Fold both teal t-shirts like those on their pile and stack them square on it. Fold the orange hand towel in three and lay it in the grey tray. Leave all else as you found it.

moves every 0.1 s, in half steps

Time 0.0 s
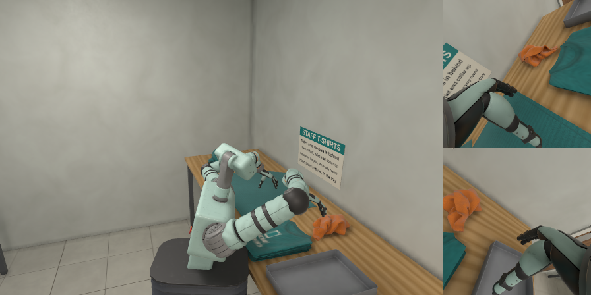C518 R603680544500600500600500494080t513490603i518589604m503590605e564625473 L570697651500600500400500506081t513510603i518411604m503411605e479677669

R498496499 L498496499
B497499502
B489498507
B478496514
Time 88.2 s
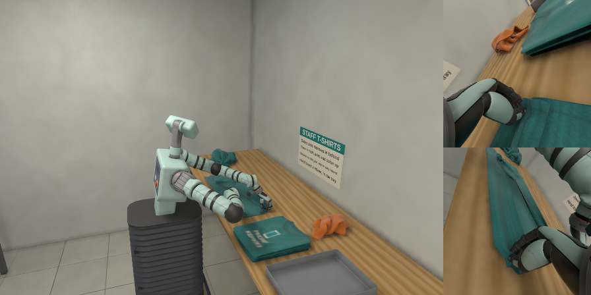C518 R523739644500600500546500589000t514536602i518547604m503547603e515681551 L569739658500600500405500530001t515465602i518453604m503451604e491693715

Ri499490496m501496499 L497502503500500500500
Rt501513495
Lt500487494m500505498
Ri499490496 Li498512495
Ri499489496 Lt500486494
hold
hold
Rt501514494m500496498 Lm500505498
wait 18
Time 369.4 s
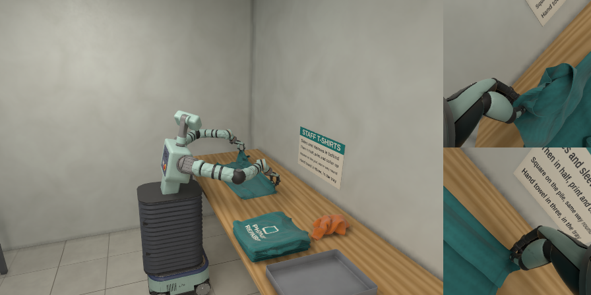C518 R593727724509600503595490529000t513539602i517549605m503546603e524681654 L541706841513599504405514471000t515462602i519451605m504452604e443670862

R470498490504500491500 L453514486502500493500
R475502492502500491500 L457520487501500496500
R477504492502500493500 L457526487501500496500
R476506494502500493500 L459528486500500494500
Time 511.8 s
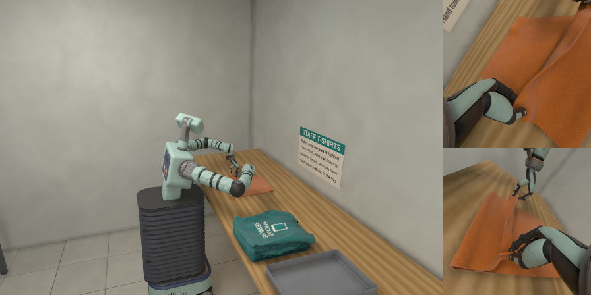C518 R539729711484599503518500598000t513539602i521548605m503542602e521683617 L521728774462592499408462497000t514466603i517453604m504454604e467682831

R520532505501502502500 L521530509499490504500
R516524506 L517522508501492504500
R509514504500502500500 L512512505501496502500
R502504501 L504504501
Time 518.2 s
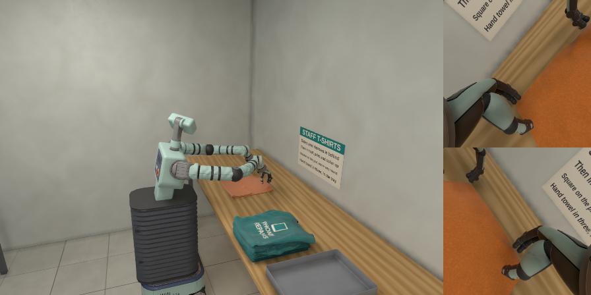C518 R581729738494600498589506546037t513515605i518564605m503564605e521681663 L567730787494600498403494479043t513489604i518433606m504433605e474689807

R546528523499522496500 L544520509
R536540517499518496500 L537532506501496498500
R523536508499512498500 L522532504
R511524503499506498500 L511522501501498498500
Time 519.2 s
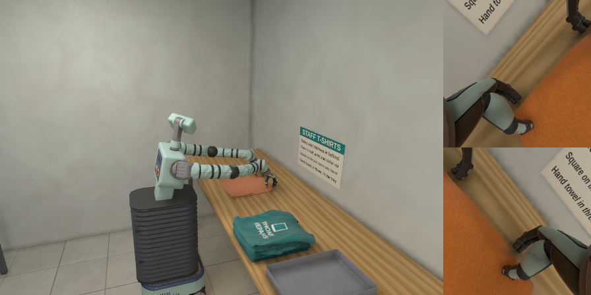C518 R589738741495600498594506535037t513515605i518564605m503564605e516684681 L575738789495600499403495476043t513489604i518433606m504433605e481688794

R493494496 L493496498
R492494494 L491496496
hold
hold
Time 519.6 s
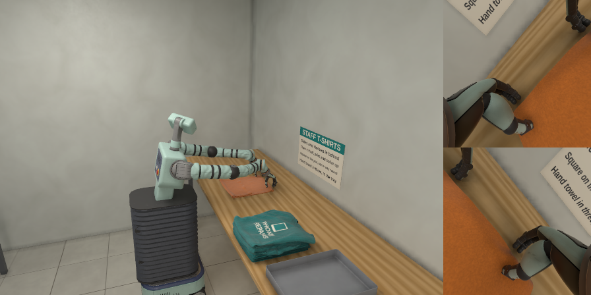C518 R589738741495600498594506535037t513515605i518564605m503564605e517684680 L575738789495600499403495476043t513489604i518433606m504433605e480689794

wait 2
R493498498 L494498500
R493500498 L493502498
R495502497 L495502497
R495502497t500502500i500499500 L496502499t500498500i500501500m500501500
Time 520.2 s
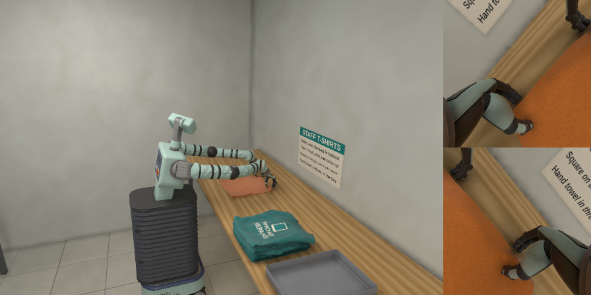C518 R588739741495600498594506535037t513515605i518564605m503564605e517685680 L575739789495600499403495476043t513489604i518433606m504433605e480689794

R495502497t500507499i500496499m500498499 L494502500t500493500i500504500m500502500
R493502498t500503500i500497500m500497500 L491502498t500496500m500504500
R493502496t501506499i500496500m500498500 Lt500494500i500505500m500502500
R495504497t501513498i500492499m500496500 Lt501487498i500510498m500505499
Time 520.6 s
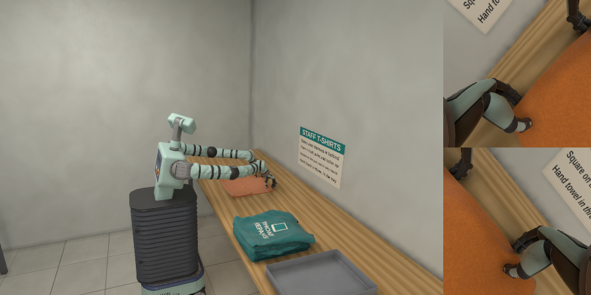C518 R588739741495600498594505535031t512518604i518562605m503562605e517685680 L574739789496600499403496476037t513485604i518434606m504436605e480690795

R495504497500502500500t502516496i499489498m500495499 L496504499t501482496i500513497m500506498
Rt501511497i499491498 Lt501487497i500510498m500505499
R497502497500500500500t500504500i500497500m500497500 Lt500495499i500504500m500503500
R498500499t500498502i500501501 Lt500502501i500500501
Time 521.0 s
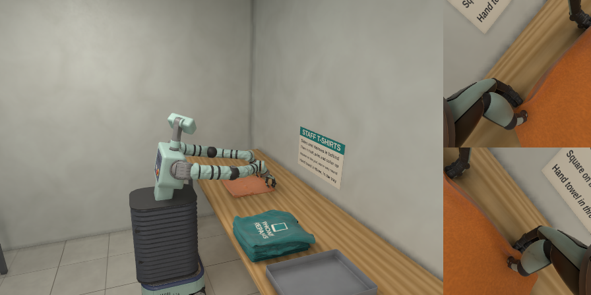C518 R588740741495600498594505534012t514531602i517553604m503557604e517685680 L574740789495600499403495476016t513472602i518446604m504441604e480690794

Rt499496502i500502501 Lt500504502i500498501
R495502497 L495502497t500504502m500501501
Rm500499500
Rt499496501 Lt500504501
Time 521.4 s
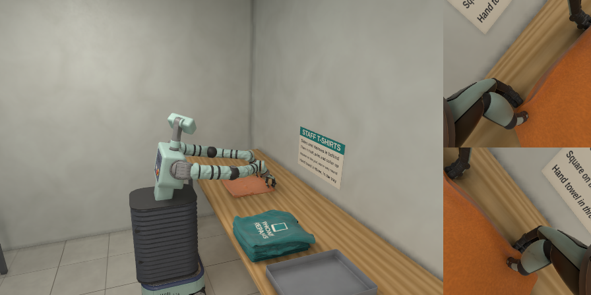C518 R588740741495600498594505534012t513530603i517554604m503556604e517685680 L574740788495600499403495476017t513473603i518444604m504442605e480690794

Rt499494502i500502501m500501501 Lt500506501i500497500m500499500
R495502497t499491502i500505501m500503501 Lt500509502i500495501m500497501
Rt499490502i500506501 Lt500509502i500495501
Rt500490501m500503500 L494502500t500509501i500495501m500496501
R498502499t500491501i501505500m500503500 Lt500509501i500495501
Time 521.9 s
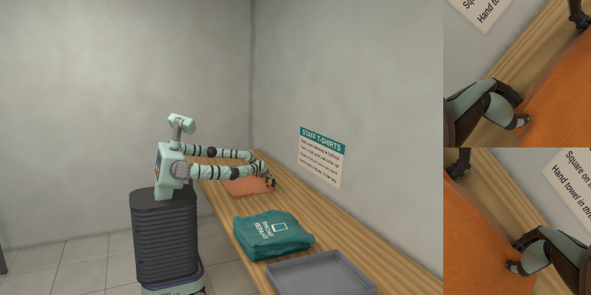C518 R588740741495600498594505534021t513524604i517557605m503558605e517685679 L574740788495600499403495476026t513479604i518441605m504440605e480690795

Rt500492500 Lt500508500m500497500
Rt500493501i501504501m500501501
Rt500500501i500501500 Lt500499500i500499500m499500500
R495500497t501510499i499496500m500498500 L496504499t501490499i500504499m500503499
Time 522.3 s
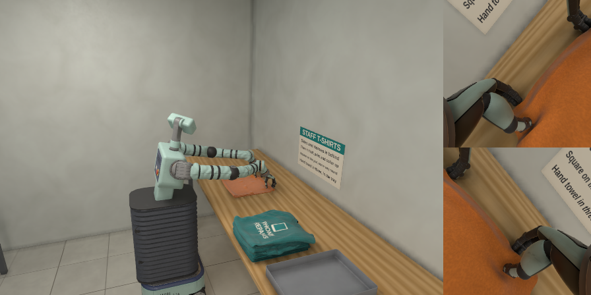C518 R588739741495600498594505534029t512518604i518560605m503560605e517685680 L574740788496600499403495476033t513484604i518440605m503438605e480690795

Rt502519495i499490497m500495498 Lt501481497i500509498m500506499
R496502499t502523493i499487497m500493498 Lt502475493i500514496m500508498
Rt502518494i500489497m500493498 Li500512497
R496500499t501510497 L494502500t501488496m500505499
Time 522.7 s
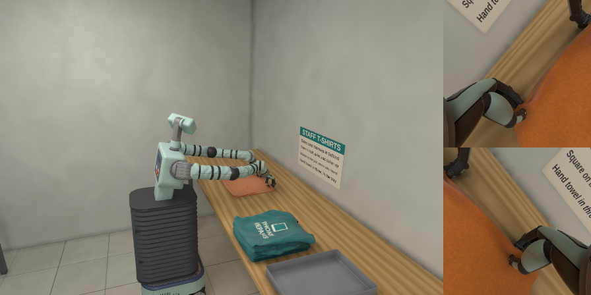C518 R588740741495600498594505534004t514535601i517551603m503554604e517686679 L574740788495600499403495476008t514467601i518449603m503445603e480690795

R495500497t500505499i500495499 Lt500496499i500504499m500502500
Rt500501500i500497500m500500501 Lt500500501i500501501m500501501
Rt500498501i500499500 Lt499503502i500500501
Rt499497501 L496502499t499504502i500500501
R495502497i500499500 L496504499
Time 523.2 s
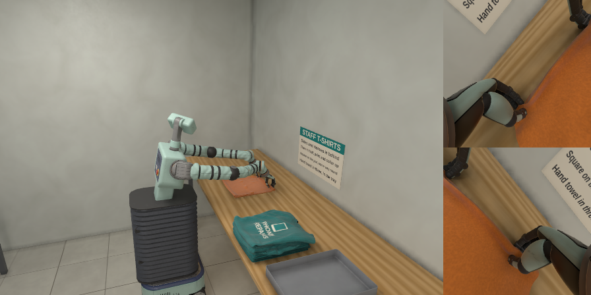C518 R587740740495600498594505534005t514534602i518551604m503553604e517686679 L574740788495600499403495476008t514468602i518449604m503446604e480690796

Rt499495502i500501501m500501501 Lt499505502i500498501m500500501
R495502497t499492503i500503501m500502501 L494504500t499508502m500501501
R495504497t500498501i500501500m500500501 Lt499509502i500497501
R495504497t501505499i500496499m500497499 L494504500t499509502
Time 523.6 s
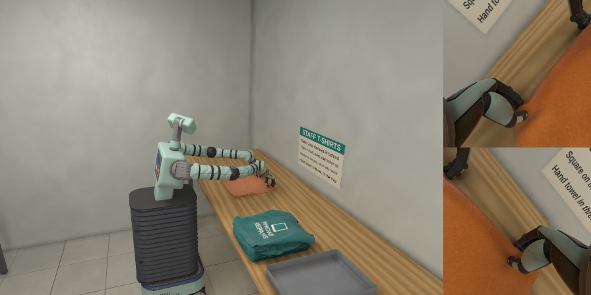C518 R587740740496600498594505534008t513532603i518553604m503553605e517686678 L573740788496600499403495476013t513472603i518447605m503446605e479690796

Rt501507498i500495499 Lt499508502
Rt501510496i500492498m500495498 Lt500502501i500501500
R497502497t502515494i499490497m500495498 L494504500t501492498i500506498m500503499
Rt502514495 Lt502483494i499512496m500506497
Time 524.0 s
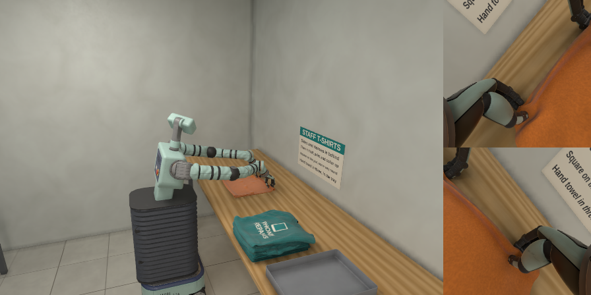C518 R587740740495600498594505534002t513535602i517549604m503549603e517686678 L573740788495600499403495476010t513471603i518449604m503448605e479691796

Rt501512495i499492497 Lt502480492i499513495m500507497
Rt502515494i500490496m500496499
R497502497t502516493i500489496 Li500510496
L496502499m501503499
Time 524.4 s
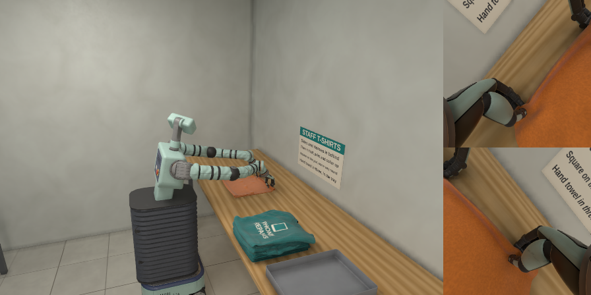C518 R586740740495600498594505534001t513536602i517550604m503548604e517686678 L573740788495600499403495476003t514467602i518452604m503452603e479691796

Ri500488496m501495499 Lt502484493m501504499
R495502497t502516493 L495502497i499511496
hold
Rt502517493m500495498 L495502497
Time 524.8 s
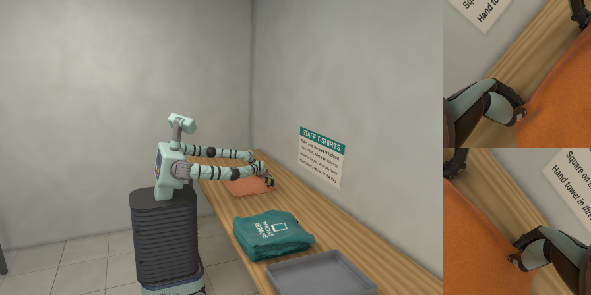C518 R586740740495600498594505534000t514536602i519549605m504548604e517686677 L573740788495600499403495476002t514467602i518452604m504452603e479691797

Ri498487495 Lm500504499
Rt502517492 Lt502484494i499512496
Rm500494498
Lt502483493m500505498
Lt502482493i500513495
Rt502517492
Lt502482492
Ri499486495m501494497 L496504499m500506498
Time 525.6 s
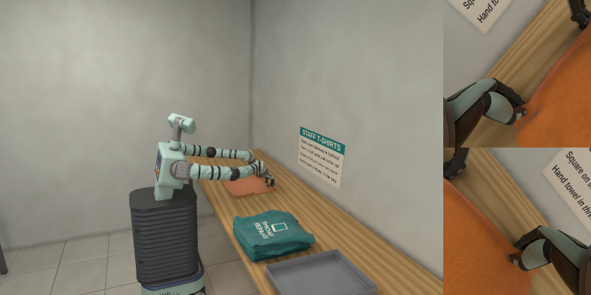C518 R586740740495600498594505534000t513536603i517550605m503547605e517686677 L572740788495600499403495476001t513466603i518452605m504452604e479691797

R495498497 L494500500t502482492i499514495
R495488497501500498500 L494490500
R493472496501498496500 L489474499501502498500
R488456493503498495500 L484456496502502493500t502481491i498514494m500507497
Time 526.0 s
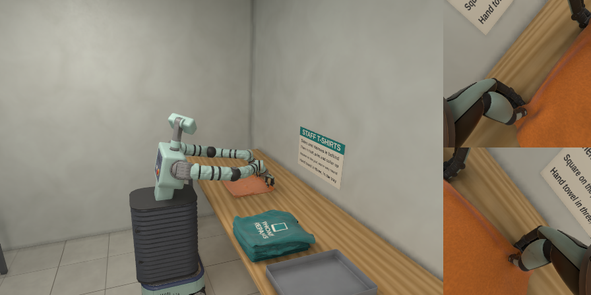C518 R586737740497600498594503535000t513536603i517549605m504547604e518685674 L572738788496600499403496476001t514467603i519453605m504453604e478691800

R479446493502498493500 L479446493502502491500t502480491
R475446492502498493500 L475446492500502494500
R475450490503498495500 L473450493501502496500
R472454489503498495500i500486494 L471454492501502496500
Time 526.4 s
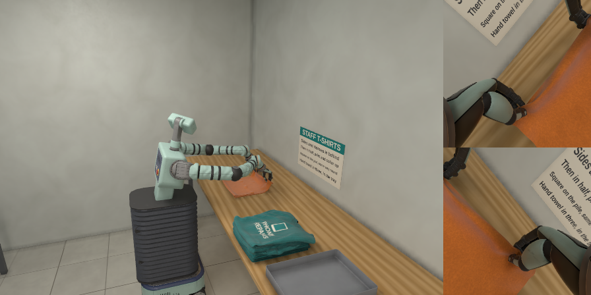C518 R582726739502600501593498536000t513536603i517549605m504547604e520681665 L568726787502600501403502478001t513467603i518453605m503454604e474689808

R468456490503498495500 L466456491501502496500
R464456489503498495500 L464458491500502494500
R461458488501498496500 L462460490500502494500
R459462486501498496500 L459462488501500496500
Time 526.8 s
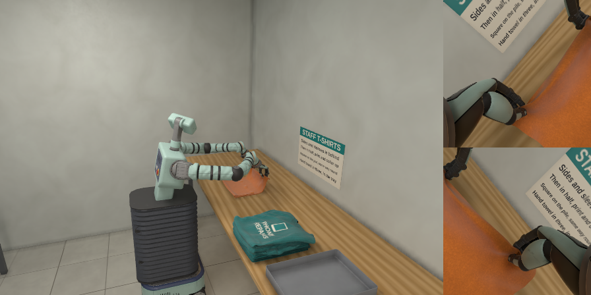C518 R576718737506600503593493537000t513536603i518549605m504547604e521677657 L561718785507600501402507479001t513467603i518453605m503453604e469688815

R457464487503498495500e500480471 L457464487501500496500
R457466487503498495500 L456468485501502496500
R455472486503498495500 L455472486501502496500e482488524
R450480485503498495500 L450478485500502494500
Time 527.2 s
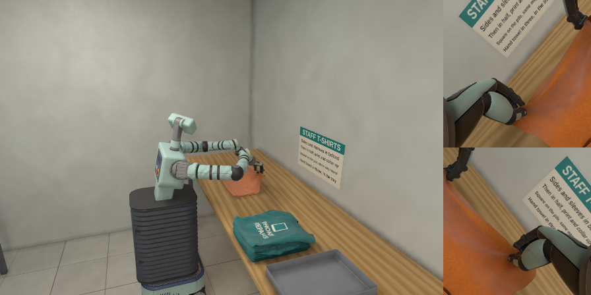C518 R565710734512599505591487539000t514536603i518549605m504547604e521673649 L551711781512599502403512480001t513466603i518453605m503453604e465686821

R448486483503498495500 L448484485500504494500
R448490483503498495500 L446490486500504494500
R448492483503496495500 L446494484502504493500i499515493
R446496484502496493500 L447496481502504493500
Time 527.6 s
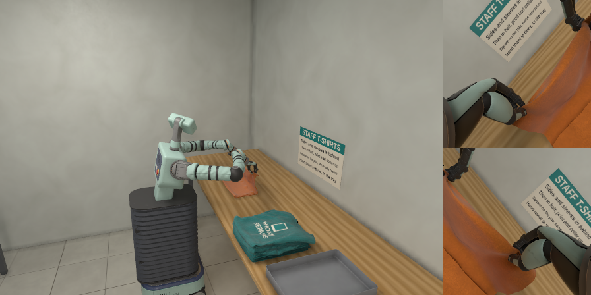C518 R554708730517598508590482540000t514536603i518549605m504547604e520672642 L540709778518598503403518483001t513466603i518453605m503453605e459686826

R448502483502496493500 L448500483501504496500
R452514484501496496500 L453512486501504496500
R455526488501496498500 L457526487501504496500
R459532488503496495500 L459534488501502496500
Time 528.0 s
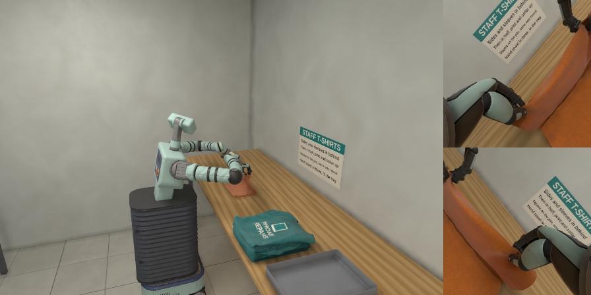C518 R544712727521597510588477542000t514536603i518549605m504547604e519674637 L530712775523597504404523486001t513466603i518452605m503453605e454688830

R464536489503498495500 L464536489501502496500
R466540489501498498500 L466538489501502496500
R466540491501498498500 L466540489499502496500
R468540490e495526495 L466540489499502498500
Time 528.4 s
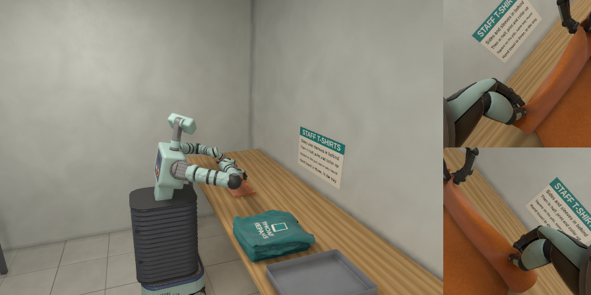C518 R536721725524596512586473543000t514536603i518549605m504547604e517681635 L522721773526596503404527487001t513466603i518452605m503453605e449695831

R468538490e496524493 L466540491
R466538489e495528497 L466538491
R468536490e495528497 L470534490
R478524494 L477524492
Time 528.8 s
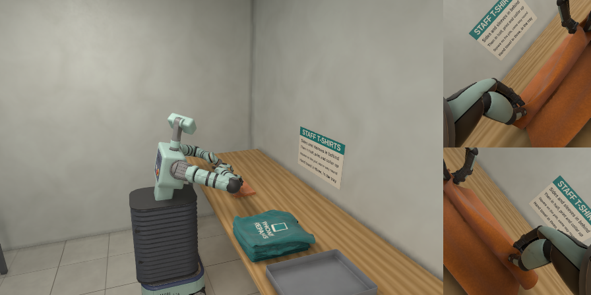C518 R530730722524596513586473543000t514536603i518549605m504547604e516686634 L515730770527596503404527488001t513466603i518452605m503453605e444701831

R484514496 L484514496
hold
hold
hold
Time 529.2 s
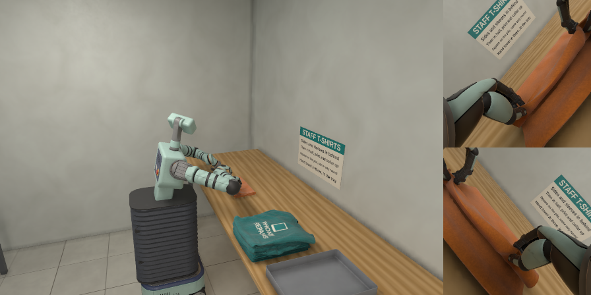C518 R528732722524596512586473543000t514536603i518549605m504547604e516688634 L513732770526596503404527488001t513466603i518452605m503453605e443702831

hold
hold
R500498500499500498500 L502498499
R502498499
hold
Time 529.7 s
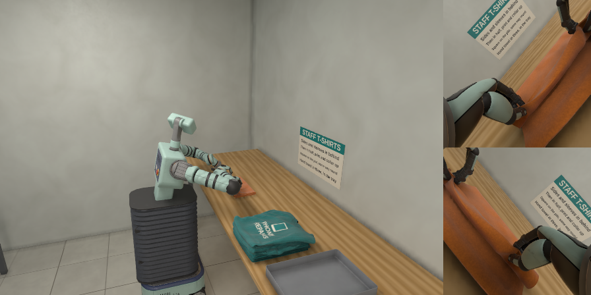C518 R528732722524596512586473543000t514536603i518549605m504547604e516688634 L514732770526596503404527488001t513466603i518452605m503453605e444702831

hold
hold
R495498497501498502500i499487495 L495498497t502482492i499514494m501506497
R491498496t501508497i499492497m500498499 L491498496t501490496i499509496m501503498
R488498495499500502500t499494500i499501499m500505500 L488498495t500503500i500498499m500495500
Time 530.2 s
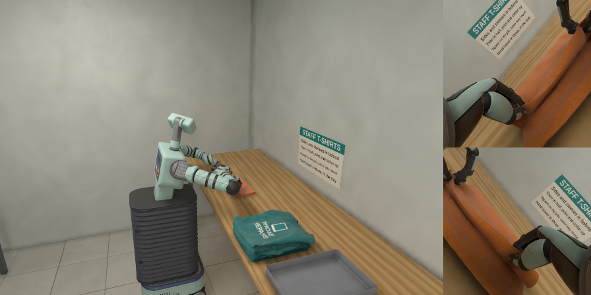C518 R528732722523596513586474544000t514536603i519550605m504547604e516688633 L513732770526596503404527488001t514466603i518452605m504453605e443703831

R486498495t499492501i499501500m500504500 L486498495501500502500t499506501i500498500m500496500
R484500496t499485501i499507500m500510500 L484498496t499512501i500492500m500491500
R484500496t499489502i500504501m500505501 L484500494t499509501i500495500m500496500
R482498495t500490501i500508500m500507501 L482500495t500510501i500491500m500493501
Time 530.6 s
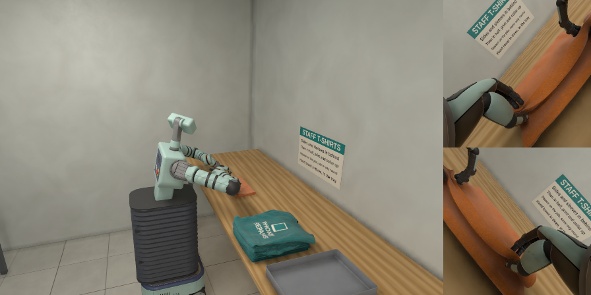C518 R525732721523597512586475544018t513524604i518555605m504555605e515689633 L510733769526597503404526488017t512475604i518446605m504445605e443704831

R482498495499500502500t500497500i500503500m500502500 L482498495499500502500t500503500i500497500m500498500
R481498493t500494500i500507500m500507500 L483498492t500506500i500494500m500493500
R483498490t500499500i500501500m500502500 L483498490t500501500i500499500m500498500
R484498488t500494500i500506500m500506500 L483496490t500506500i500494500m500493500
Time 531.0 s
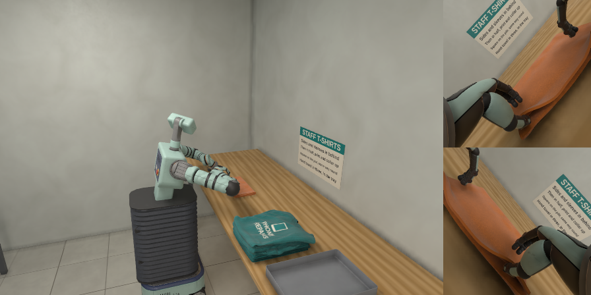C518 R521733719522597511586476544029t512518605i518560605m504561605e515690633 L507733767525597503404525488028t512481604i518440605m503440605e442705831

R485496490t500498500i500502500m500502500 L485496490501500502500t500502500i500498500m500498500
R487494491499500502500t500493500i500507500m500507500 L487496489t500507500i500493500m500493500
R489494491t500498500i500501500m500502500 L489494491t500502500i500498500m500499500
R492496492t500493500i500506500m500506500 L492494492501500502500t500507500i500494500m500494500e508494500
